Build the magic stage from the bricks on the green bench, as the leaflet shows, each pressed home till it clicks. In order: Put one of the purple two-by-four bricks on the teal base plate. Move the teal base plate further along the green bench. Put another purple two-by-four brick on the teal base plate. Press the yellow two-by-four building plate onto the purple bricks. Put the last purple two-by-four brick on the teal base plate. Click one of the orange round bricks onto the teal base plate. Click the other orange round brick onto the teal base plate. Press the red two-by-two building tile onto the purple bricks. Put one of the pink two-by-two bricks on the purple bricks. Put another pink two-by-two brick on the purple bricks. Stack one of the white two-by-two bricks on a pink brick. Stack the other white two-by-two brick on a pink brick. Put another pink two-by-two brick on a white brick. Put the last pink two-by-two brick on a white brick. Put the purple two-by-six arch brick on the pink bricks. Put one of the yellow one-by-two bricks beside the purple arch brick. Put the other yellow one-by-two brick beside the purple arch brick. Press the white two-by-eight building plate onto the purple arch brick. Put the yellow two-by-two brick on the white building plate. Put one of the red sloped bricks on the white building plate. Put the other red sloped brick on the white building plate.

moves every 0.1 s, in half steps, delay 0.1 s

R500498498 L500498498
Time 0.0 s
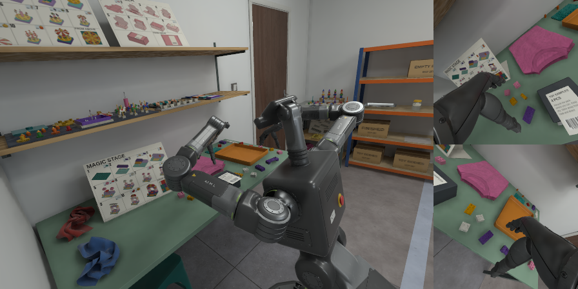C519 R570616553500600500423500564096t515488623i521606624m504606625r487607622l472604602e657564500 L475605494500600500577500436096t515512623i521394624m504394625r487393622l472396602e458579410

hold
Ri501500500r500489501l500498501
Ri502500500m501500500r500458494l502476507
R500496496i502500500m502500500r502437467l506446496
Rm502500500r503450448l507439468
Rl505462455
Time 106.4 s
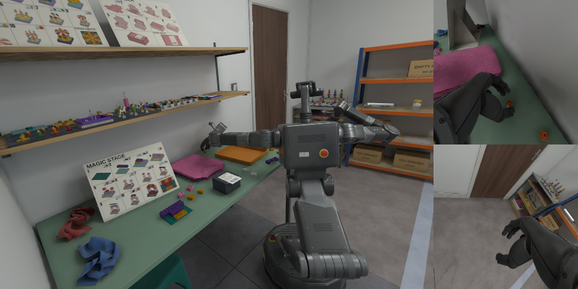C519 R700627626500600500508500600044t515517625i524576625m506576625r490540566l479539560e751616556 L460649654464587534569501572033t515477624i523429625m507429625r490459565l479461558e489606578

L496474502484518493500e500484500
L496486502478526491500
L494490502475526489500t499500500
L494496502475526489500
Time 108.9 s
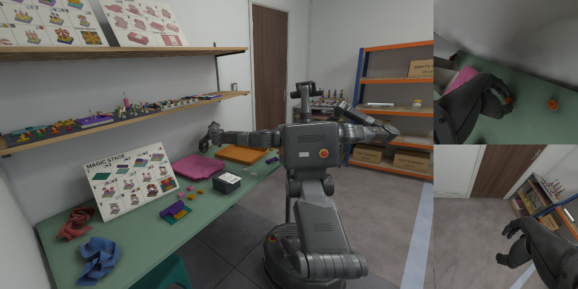C519 R700627626500600500508500600044t515517625i524576625m506576625r490540566l479539560e751616556 L459655655500600500596500529014t515468624i523439626m507440626r490459566l478461559e491604583

Lt500500499i500505500m500501500
Li500506500
Li500506500
L502498498t500497500i500501499m499503499
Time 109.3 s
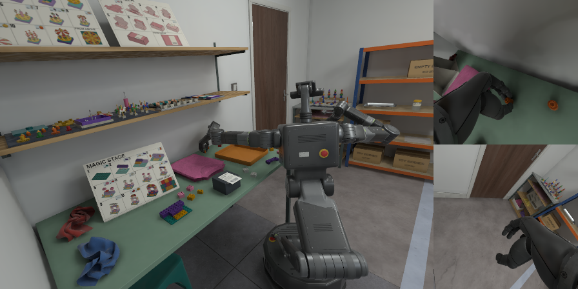C519 R700627626500600500508500600044t515517625i524576625m506576625r490540566l479539560e751616556 L459655655500600500596500529011t515469624i524445626m507442626r490459566l478461559e491604583

Lt501491498i499502498m499505498r500500498l500500499
Lt502487497i499503498m499507498r500500497l501500497
Lt501489497m500505498
L502486498500502500500r500500497l501499497
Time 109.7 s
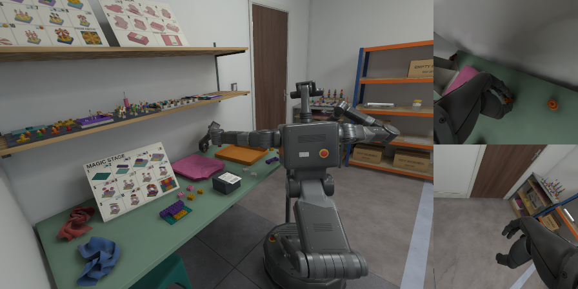C519 R700627626500600500508500600044t515517625i524576625m506576625r490540566l479539560e751616556 L459655655500600500596500529008t515467624i524445625m506443626r490459564l479461557e491604583

L504466496500506500500i499505498r500500497
L512452489500516500500l501500498
L521454479500528500500m500506497r500500497l500500498
L531464471500536500500
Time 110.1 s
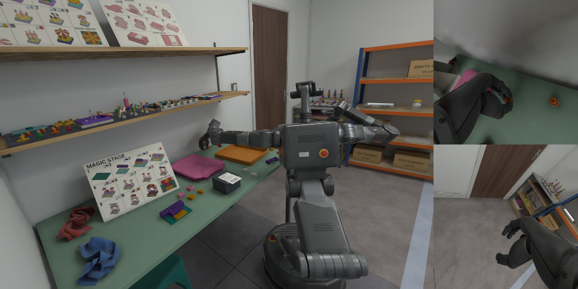C519 R700627626500600500508500600044t515517625i524576625m506576625r490540566l479539560e751616556 L460649654500600500598500522008t515467624i524445625m506443626r490459561l479460555e490603580

L535472466500540500500r500499497l500500498
L537478466500540500500r500499497l500499498
L539480466500540500500t500489497
L538482464500540500500t500491498r499499498l500499499
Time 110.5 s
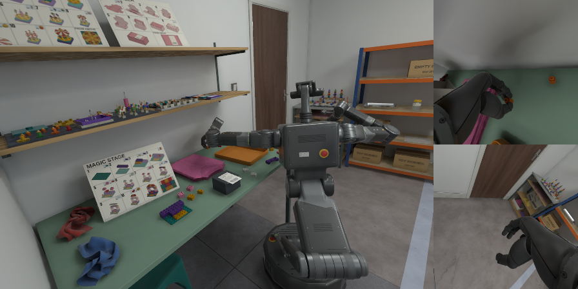C519 R700627626500600500508500600044t515517625i524576625m506576625r490540566l479539560e751616556 L467644647499600500600501495008t515467624i524446625m507443626r490459557l479460552e484601568

L538482462500540498500l500499499
L538482464500540498500i499504499r499499499
L538482464500542498500t500490497m499505498r500499499
L538480464500542500500
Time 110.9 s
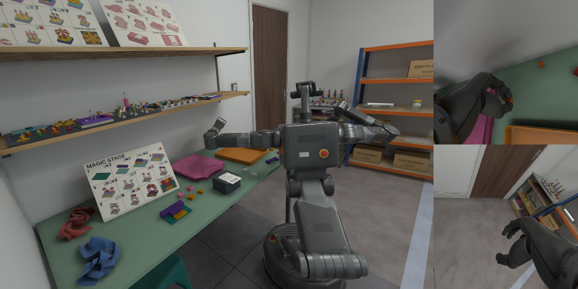C519 R700627626500600500508500600044t515517625i524576625m506576625r490540566l479539560e751616556 L475640640500600500594500467008t515467624i524445625m507443625r490458556l478459551e481601556

L538482462500540500500
L538482464500540500500
L538482464500540498500
L538480464500540498500e500504448
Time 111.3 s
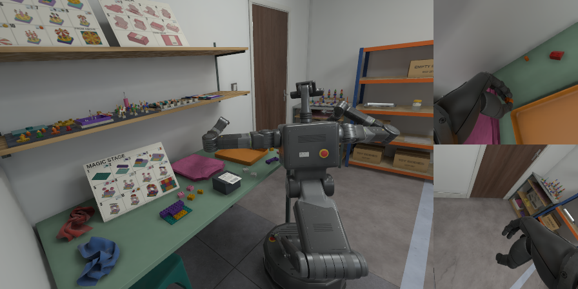C519 R700627626500600500508500600044t515517625i524576625m506576625r490540566l479539560e751616556 L482637633499600500581501442008t515467624i524445625m506443626r490457556l478458551e480600544

L538482464500540500500
L538482464500540500500
L538484464498540498500
L539482466500540498500
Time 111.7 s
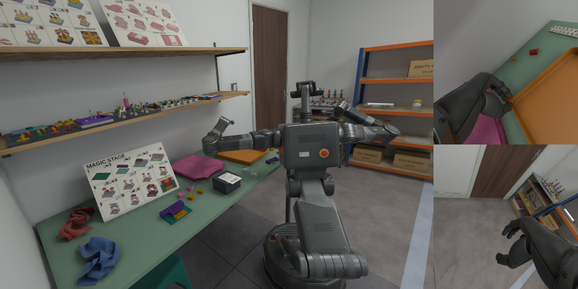C519 R700627626500600500508500600044t515517625i524576625m506576625r490540566l479539560e750616556 L490634626500600500562500422008t515467624i524445625m506443626r490457556l478458551e480600534

L539480466500540500500
L536482464500540500500
L536482464500540498500e508514460
L536482464500540498500
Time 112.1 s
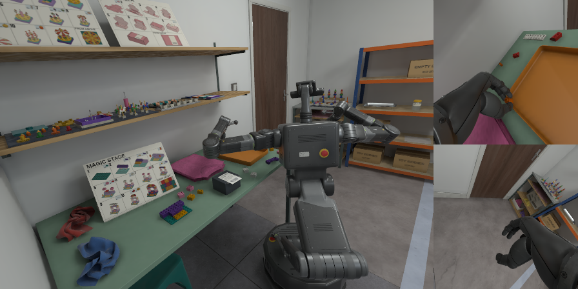C519 R700627626500600500508500600044t515517625i524576625m506576625r490540566l479539560e751616556 L497631619500600500538500408008t515467624i524445625m506443626r490457556l478458551e482601525

L538482464500542500500
L539484466498540500500
L539482466498540500500t500491497m500506497
L535484468500536498500
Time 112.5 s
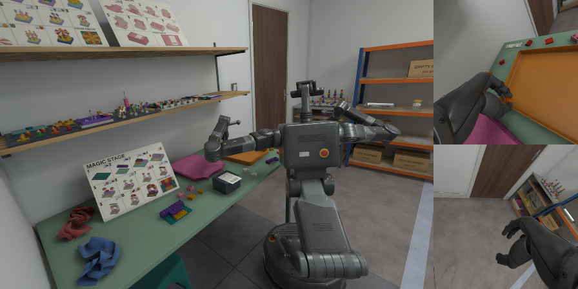C519 R700627626500600500508500600044t515517625i524576625m506576625r490540566l479539560e751615556 L505628612500600500511500401008t515467624i524445625m506443626r490457556l478458551e483604518

L529486473500530498500
L519490483500520498500t500489497i498505498m500506497
L510494492t500491497i499504498
hold
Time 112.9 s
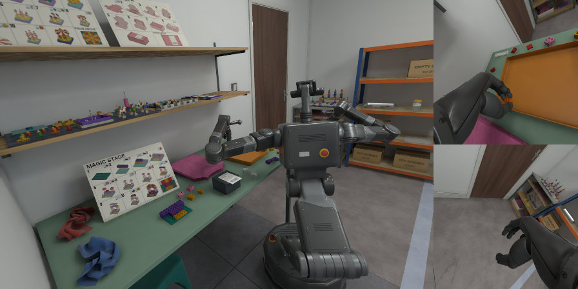C519 R700627626500600500508500600044t515517625i524576625m506576625r490540566l479539560e751615556 L510625607500600500492500400008t515467624i523446625m506443625r490457556l478458551e485605514

Lm500505498
hold
hold
hold
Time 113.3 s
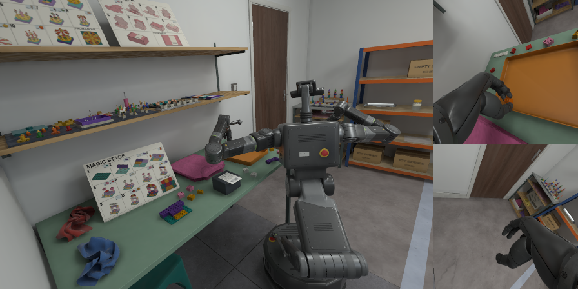C519 R700627626500600500508500600044t515517625i524576625m506576625r490540566l479539560e751615556 L510625607501600500492500400008t515467624i524446625m506443626r490457556l478458551e485605514

L500500502
L500502502
hold
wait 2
B500500503
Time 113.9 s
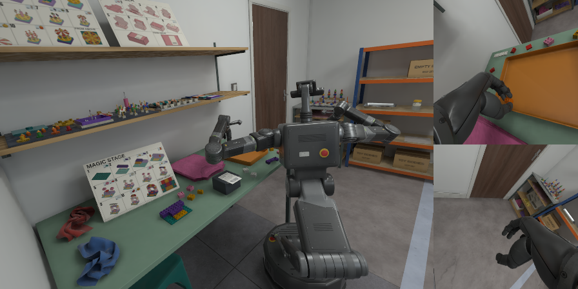C519 R700627626500600500508500600044t515517625i524576625m506576625r490540566l479539560e751615556 L510626608501600500492500400008t515467624i524446625m506443626r490457556l478458551e485605514

B498499511
L500498500 B496498524
B495497537
B494496548
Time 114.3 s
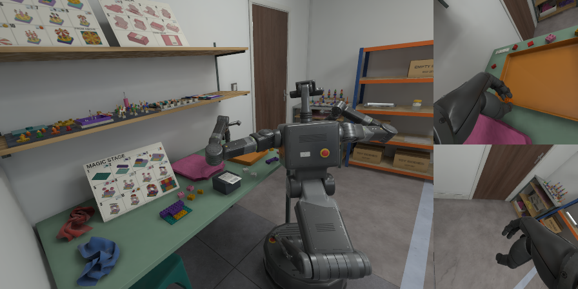C519 R695627629500600500503500600044t515517625i524576625m506576625r490540566l479539560e750615560 L506626601501600500497500400008t515467624i524446625m506443626r490457556l478458551e485605509

B492495556
B491494565
B490493572
B490493574
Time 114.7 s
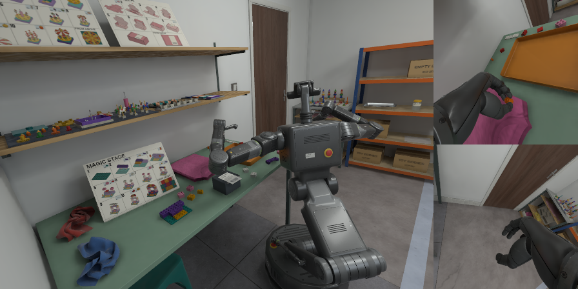C519 R676627638500600500485500599044t515517625i524576625m506576625r490540566l479539560e743615578 L495626577501600500515500401008t515467624i524446625m506443626r490457556l478458551e491605484

B490493576
B490493576
B491493572
B491494567
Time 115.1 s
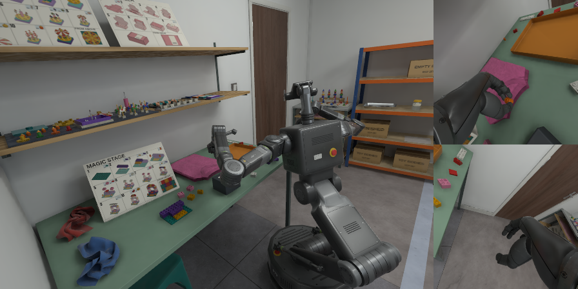C519 R651627644500600500463500593044t515517625i524576625m506576625r490540566l479539560e729615601 L488626543501600500537500407008t515467624i524446625m506443626r490457556l478458551e505605452

B492495559
B493496550
L500498502498502500500 B495497541
Li499503499m500506497 B496497529
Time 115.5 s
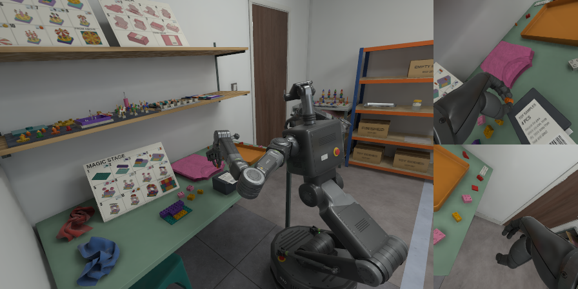C519 R631627644500600500447500585044t515517625i524576625m506576625r490540566l479539560e715615616 L488626517501600500552500415008t515467624i524446625m506443626r490457556l478458551e522605429

B498498515
hold
hold
hold
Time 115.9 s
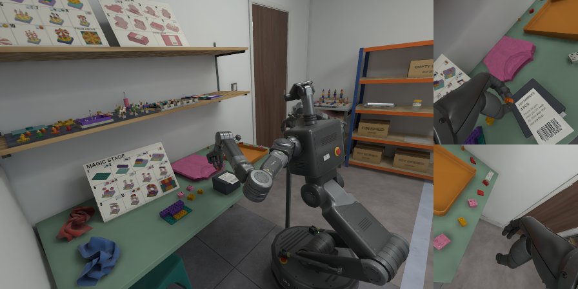C519 R626627644500600500444500583044t515517625i524576625m506576625r490540566l479539560e710615621 L489625512501600500555499417008t515467624i524445625m507443625r490457556l478458551e527605423

hold
hold
L485504485500498500500
L468510467500496500500
L450516446500494500500
